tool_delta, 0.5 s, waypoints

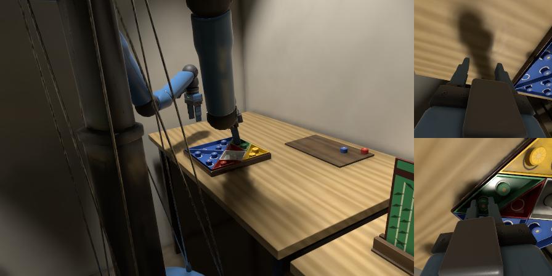R 93 449 1237, 17 99 -1, -6 0 -100, 25. L -95 376 1414, 0 100 0, 52 0 -85, 60. Base. Camera 485, -3 33 94, 100 9 0

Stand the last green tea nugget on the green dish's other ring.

R506501482500500501515 B500500500
